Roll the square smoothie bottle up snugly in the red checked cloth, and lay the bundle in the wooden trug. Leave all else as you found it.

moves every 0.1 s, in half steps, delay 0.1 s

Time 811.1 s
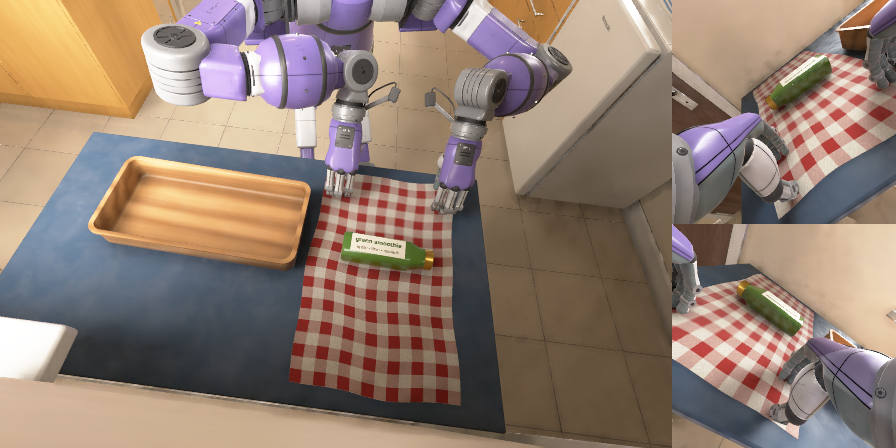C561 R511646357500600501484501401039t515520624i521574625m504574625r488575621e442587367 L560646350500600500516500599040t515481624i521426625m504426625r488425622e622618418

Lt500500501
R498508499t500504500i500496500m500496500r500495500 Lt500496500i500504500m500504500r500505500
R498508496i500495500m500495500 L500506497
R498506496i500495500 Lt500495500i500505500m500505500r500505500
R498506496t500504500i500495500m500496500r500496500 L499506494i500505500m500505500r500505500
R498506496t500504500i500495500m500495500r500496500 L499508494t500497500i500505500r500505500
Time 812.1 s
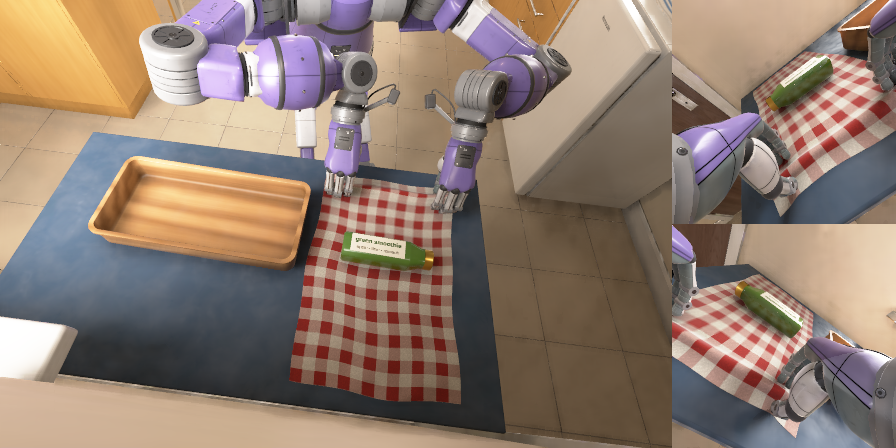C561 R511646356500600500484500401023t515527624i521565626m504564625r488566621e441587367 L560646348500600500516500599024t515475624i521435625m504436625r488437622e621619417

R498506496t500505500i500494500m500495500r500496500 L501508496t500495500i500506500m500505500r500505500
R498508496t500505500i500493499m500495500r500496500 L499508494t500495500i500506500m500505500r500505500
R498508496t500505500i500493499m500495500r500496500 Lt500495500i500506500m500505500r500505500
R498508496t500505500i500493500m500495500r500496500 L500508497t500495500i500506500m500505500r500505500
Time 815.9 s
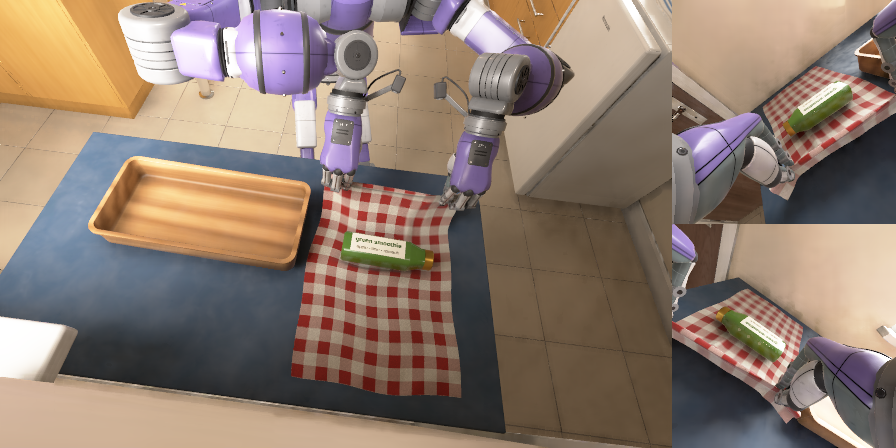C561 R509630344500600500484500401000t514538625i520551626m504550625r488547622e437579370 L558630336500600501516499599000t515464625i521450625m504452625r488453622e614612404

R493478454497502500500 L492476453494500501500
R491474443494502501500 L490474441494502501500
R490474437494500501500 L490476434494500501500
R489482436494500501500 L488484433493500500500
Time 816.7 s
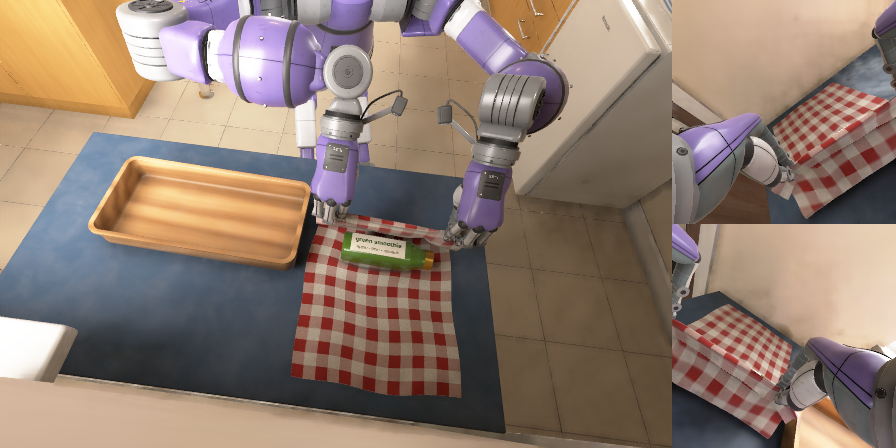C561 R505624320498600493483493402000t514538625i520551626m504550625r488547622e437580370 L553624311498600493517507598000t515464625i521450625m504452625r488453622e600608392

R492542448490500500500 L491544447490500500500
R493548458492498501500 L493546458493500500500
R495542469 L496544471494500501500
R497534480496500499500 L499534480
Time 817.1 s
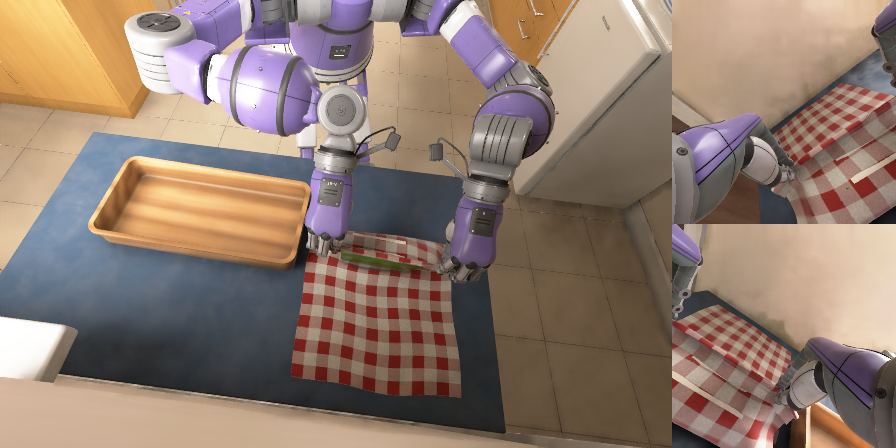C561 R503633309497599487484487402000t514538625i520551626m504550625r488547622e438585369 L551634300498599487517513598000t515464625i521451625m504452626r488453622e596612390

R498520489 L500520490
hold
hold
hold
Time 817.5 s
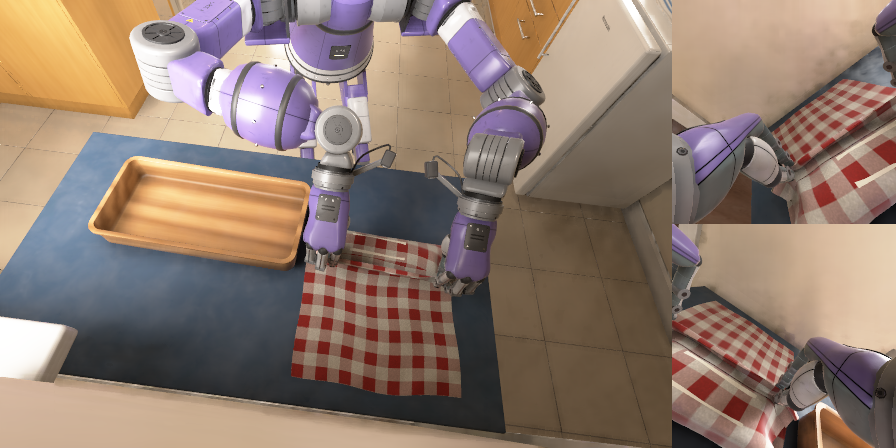C561 R502636308498599486484486402000t514538625i520551626m504550625r488547622e438586368 L551637298497599486517514598000t515464625i521451625m504452626r488453622e595613390

hold
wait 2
Rt502511496i500495498m500502500r499505502 Lt501487495i500505498m500499499r499495501
R500498500t501490501i502516503m500520503r498522504 Lt500506500i501485503m500481502r498480503
R500496500t501468501i501537502m500538502r498540502 L500496500t500526500i500466501m500464501r498464501
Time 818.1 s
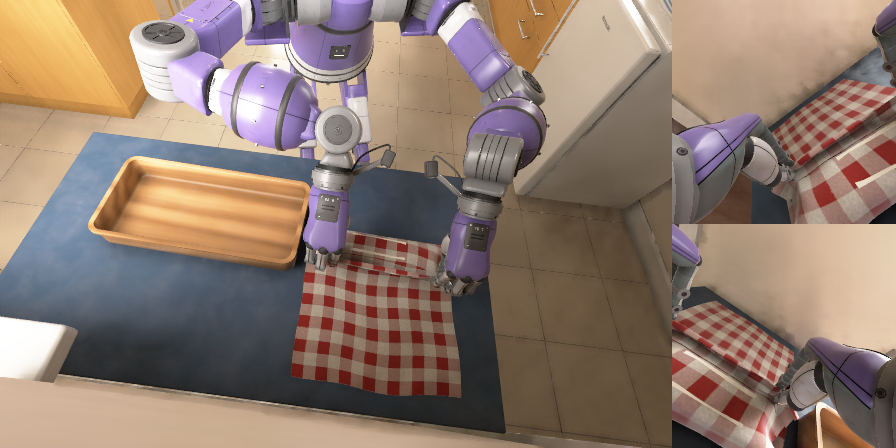C561 R502636308497599486484485402007t515536625i521557627m503560627r486559625e438586368 L551637298498599486517514598004t515465625i521447626m504443626r486442624e595613390

R500494500t501460500i500539500m501540500r499538499 L500494500t500532499i500461500m500462500r499468499
R500486500i499526498r502523497 L498484499t500527499r502480498
R502476501t500485498i500513497r502511497 L500476500r502488498
R502468501m500503499r501506498 L502468501
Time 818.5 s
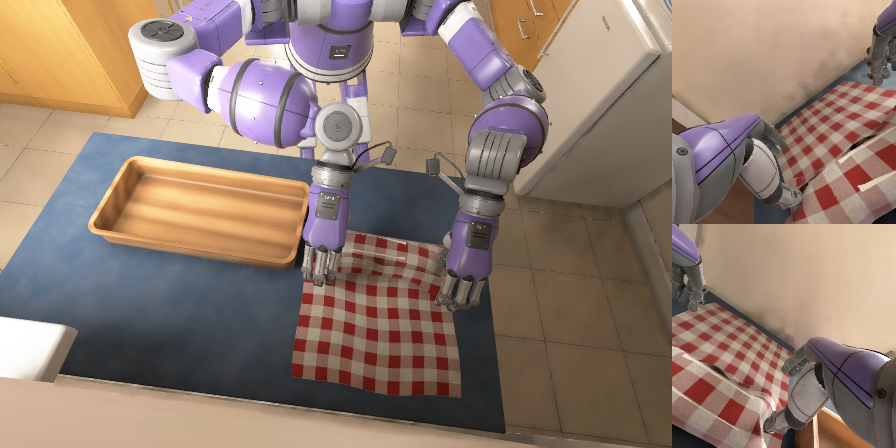C561 R502633308498599486484485402077t515501625i521591626m504594626r487590622e438585369 L551633298497599486517514598068t515495624i521412626m504411626r487415622e595612389

R506466502 L505464503t500501500
R515472503502500501500 L518464513
R523480506503498500500r500501500 L533470523503500500500
R530490506 L549482532506500499500
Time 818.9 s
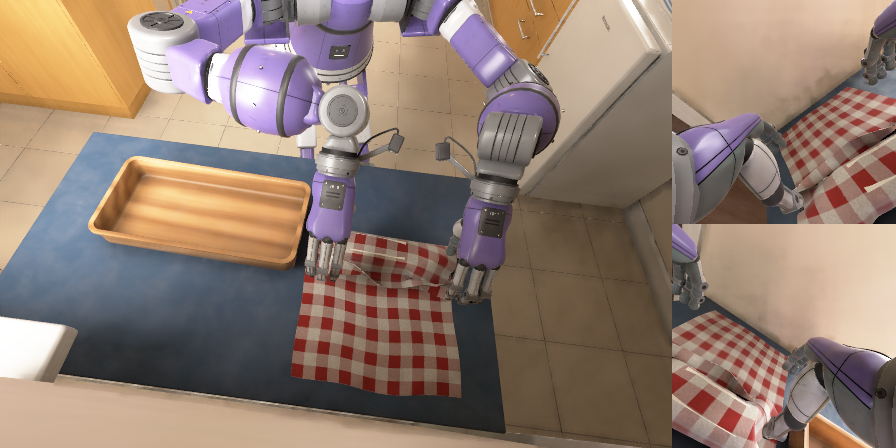C561 R505627308498599487484486402080t515499624i521594626m504594625r487594621e440582368 L555626301498599487517513598070t515496624i521411625m504411626r487410622e598609390

R533496509502498501500e528488495 L557490537506500499500
R533502509502498501500 L558496539506500499500
R536502508503498500500 L560494540506500499500e546492535
R536504508 L560494540507500500500
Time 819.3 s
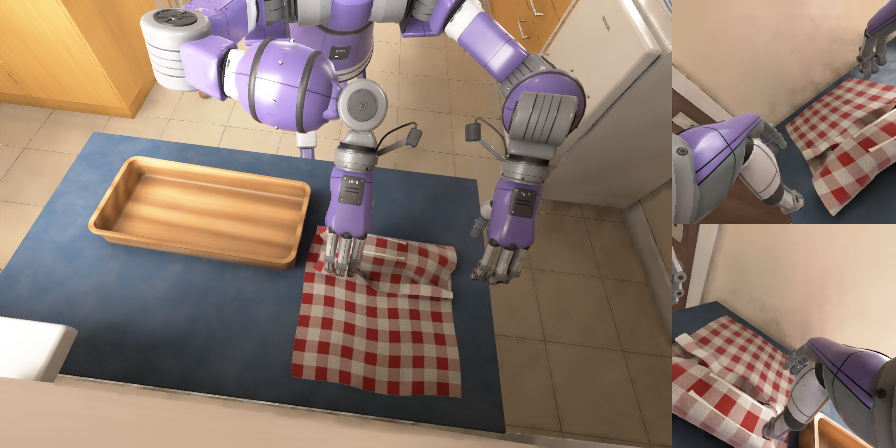C561 R513627310498599488486488402080t515499624i521594626m504594625r487595621e446580367 L568625309499600491517510598070t515496624i521411625m504411626r487410622e607609397

R533504509503498500500 L560494540507500500500
R533504509 L560496540507500497500
R534502507500498500500 L560494540507500497500
R536502508500498500500 L560496540507500500500
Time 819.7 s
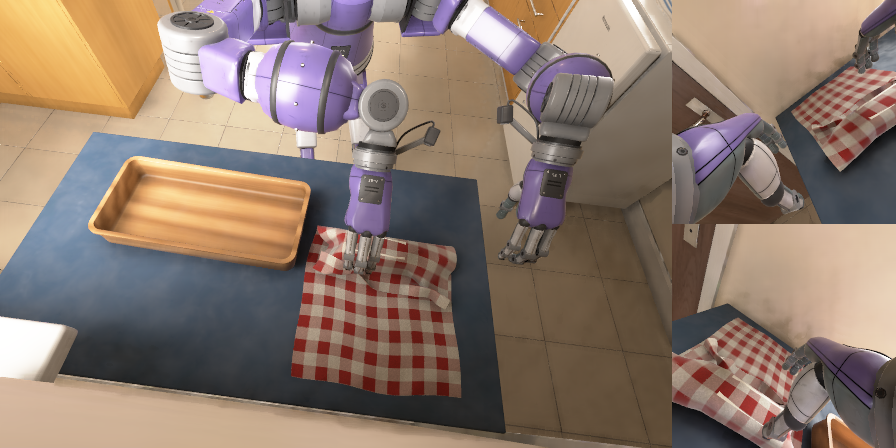C561 R520627312498599489487489401080t515499624i521594626m504594625r487595621e452580366 L581623318500600495517505598070t515496624i521411625m504411626r487410622e616608405

R535504510503498500500 L557496537506500499500
R533506509503498500500 L550496533506500499500
R530506506 L539496528
R521510505500498500500 L529498521503500500500
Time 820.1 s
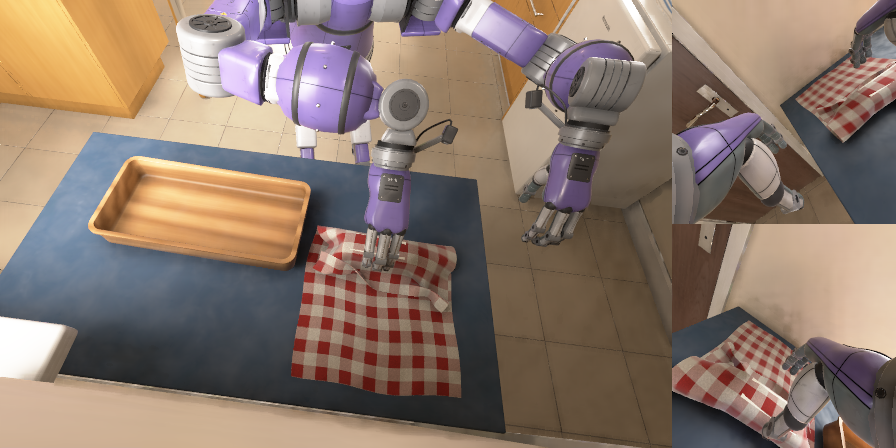C561 R527628314498600491488490401080t515499624i521594626m504594625r487595621e458581365 L592622325500600498517502599070t515496624i521411625m504411626r487410622e621607412

R509512501 L520500514503500500500
R502510501 L509500504
L504500501
R500500500
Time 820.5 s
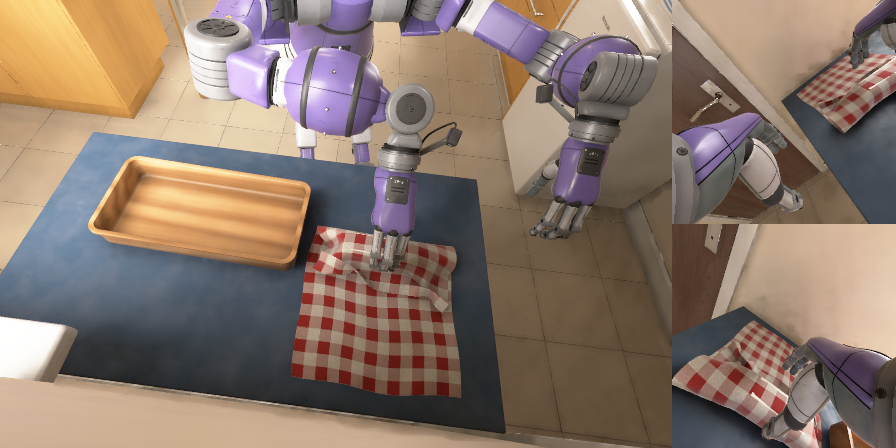C561 R528630314498600491489490401080t515499624i521594626m504594625r487595621e459582365 L595622327500600499517501599070t515496624i521411625m504411626r487410622e622607414

hold
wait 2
R502524501503500500500t500506500i500495500m500494500r500494500
R503548502t500512500i500489500m500489500r500488500
R502552501t500512500i500489500m500488500r500488500
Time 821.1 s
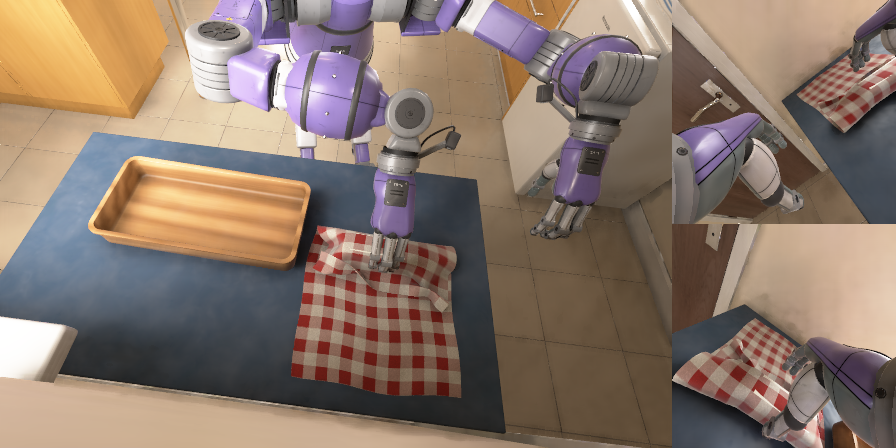C561 R529637314498600492489492401065t515506624i521587626m504587625r487587621e459584365 L595622327500600499517501599070t515496624i521411625m504411626r487410622e622607414

R500544500t500512500i500489500m500488500r500488500
R500522497500498500500t500511500i500488500m500488500r500488500
R500508500t500510500m500495500r500495500
Rt500503500i500495500m500495500r500495500
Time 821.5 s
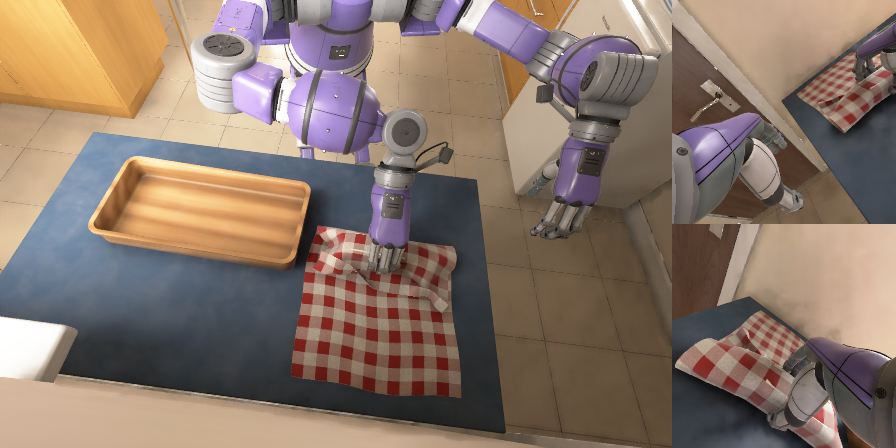C561 R529641314498600492489492401050t515513625i521578626m504577626r487576622e459587364 L595622327500600499517501599070t515496624i521411625m504411626r487410622e622607414

Rt500501500i500498500m500499500r500495500
Rt500506499i499495499m500497499
Rt500513499i499492499m500496499
Rt501515498i499491498m500495499
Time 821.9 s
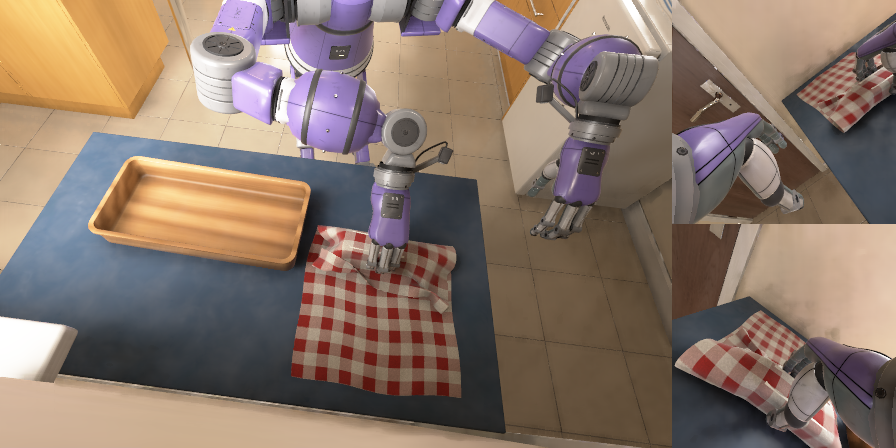C561 R529641314498600492489492401049t515512625i521577626m504576625r487574622e459587364 L595622327500600499517501599070t515496624i521411625m504411626r487410622e622607414

hold
Rr501496500
Ri500491499
hold
R500500500503500500500t500516498
R500498503514500498500
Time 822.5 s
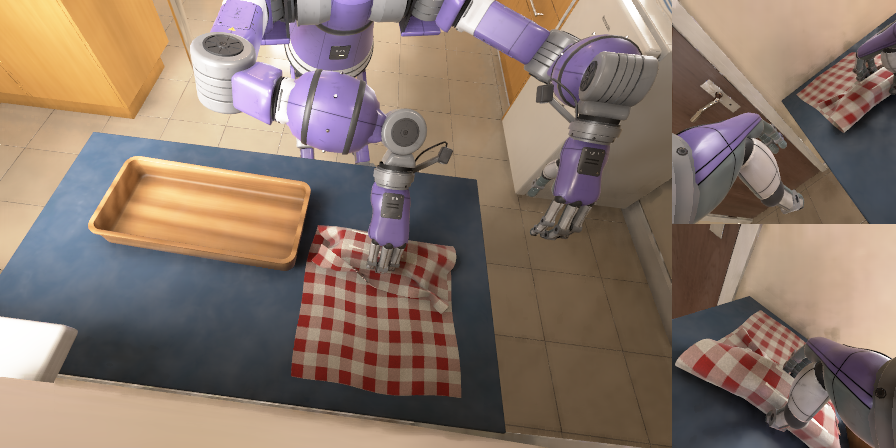C561 R529641314498600492490492401049t516512624i521577625m504575625r487573622e459587364 L595622327500600499517501599070t515496624i521411625m504411626r487410622e622607414

R503496510525502496500
R506496523531500495500r500496499
R505494538533500494500
R507494546533500494500
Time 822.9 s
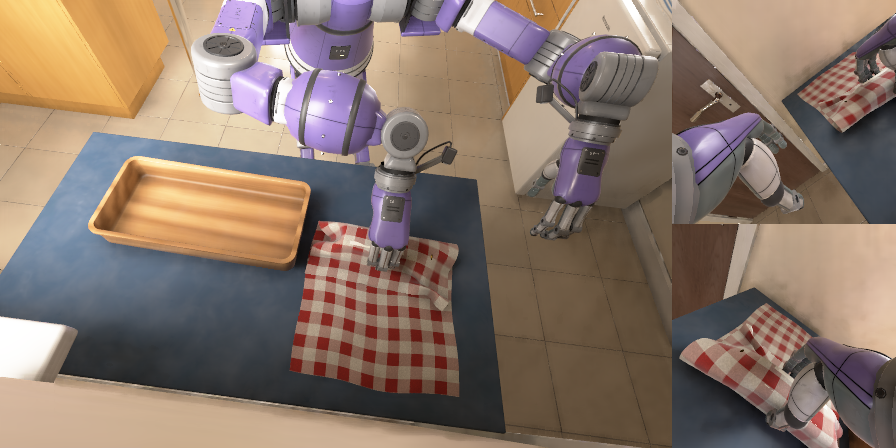C561 R530641318501599511489511401049t516512624i521577626m504575625r487573622e460587364 L595622327500600499517501599070t515496624i521411625m504411626r487410622e622607414

R507494549533500494500
R508494547533500494500
R506496543533500494500m500495499
R505496538532500496500
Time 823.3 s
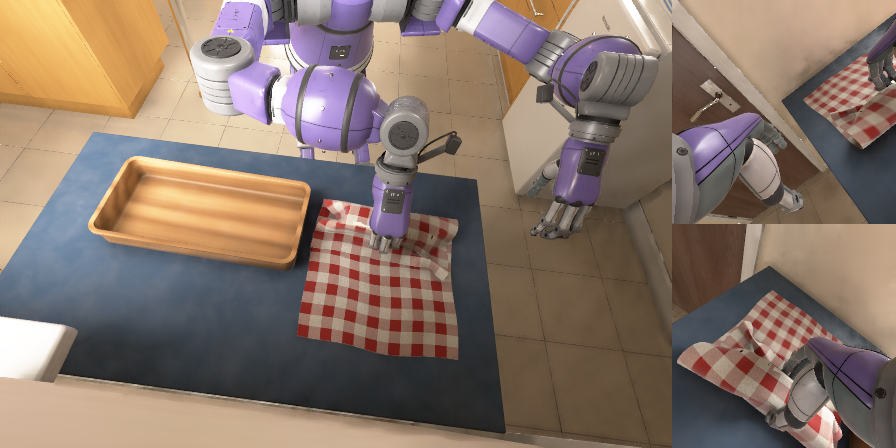C561 R531640330506594535490535407049t516512624i521577626m504575625r487573622e460589364 L595622327500600499517501599070t515496624i521411625m504411626r487410622e622607414

R504496532534500497500
R504498522535500495500
R502500514533500494500
R501500506533500494500t500515498i500490498
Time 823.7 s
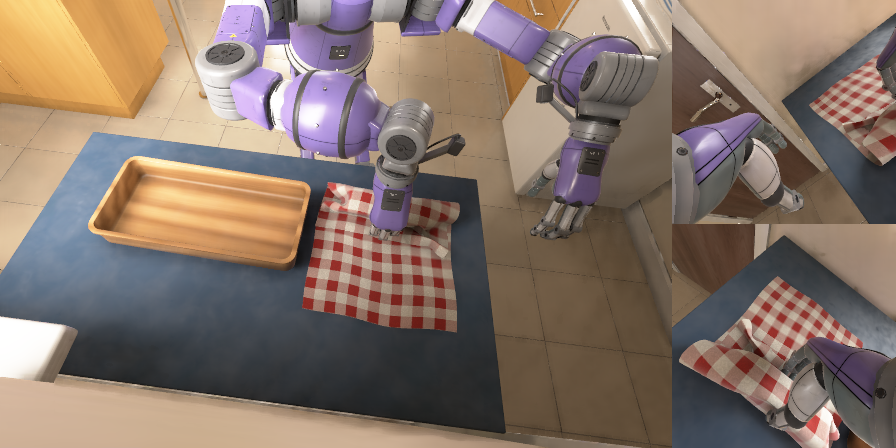C561 R532639336509582557492557419048t516513624i521577626m504575625r487572622e463592364 L595622327500600499517501599070t515496624i521411625m504411626r487410622e622607414

R500500500532500496500
R499502494532500496500t500515498
R499504492531500495500i500490499
R499502494520500497500m500495499
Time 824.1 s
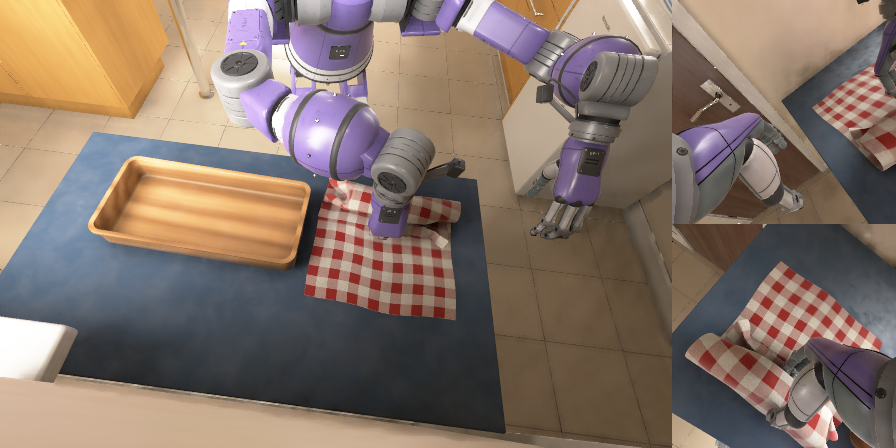C561 R532639337512566575494575435047t516514624i521577625m504575625r487572622e470595364 L595622327500600499517501599070t515496624i521411625m504411626r487410622e622607414

hold
R500498500t500515498
hold
hold
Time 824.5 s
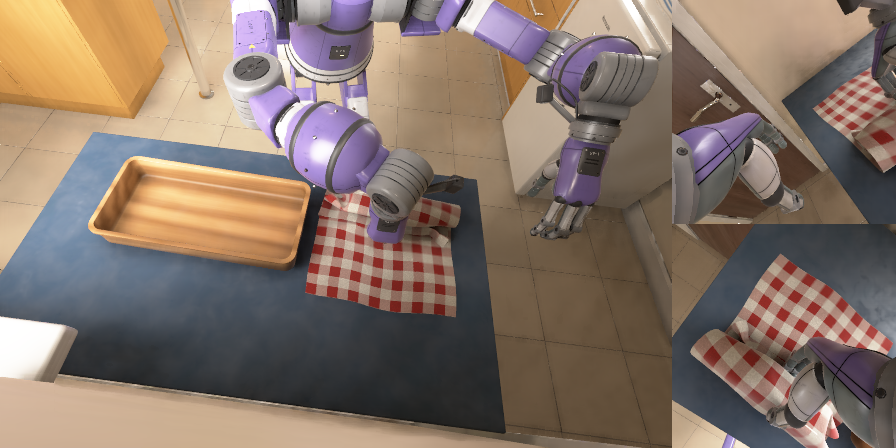C561 R532639336513561578495579439046t516514624i521577626m504575626r487572622e471595364 L595622327500600499517501599070t515496624i521411625m504411626r487410622e622607414

R500498497497500500500
R499500494492500501500t500509500i500495500m500500499r500503500
R497498483482500502500t499496500i500507500m500510500r500514501
R494498474472500505500t499486500i500517500m500519500r500521500
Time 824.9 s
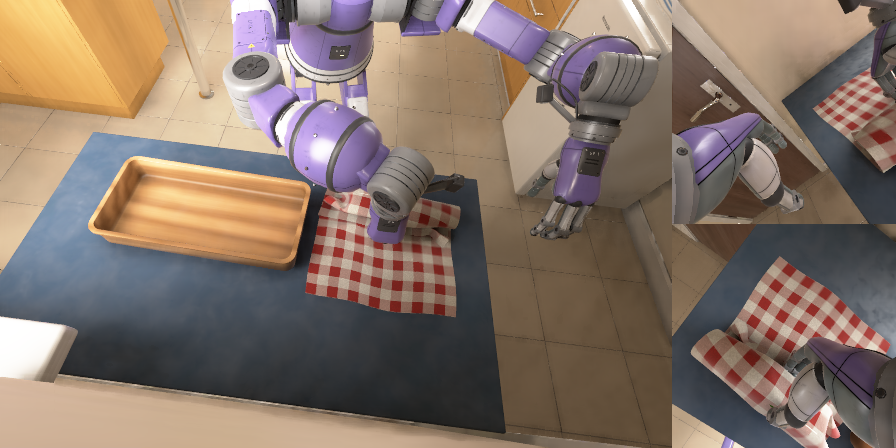C561 R532639335512565575495576435046t516514625i521576626m504575625r487573622e470594364 L595622327500600499517501599070t515496624i521411625m504411626r487410622e622607414

R495496469467500506500t499483499i500519499m500518500r500520499
R496492468464500506500t500487500i500512499
R495488469462500505500t500495500
R496482475462500505500r500501500
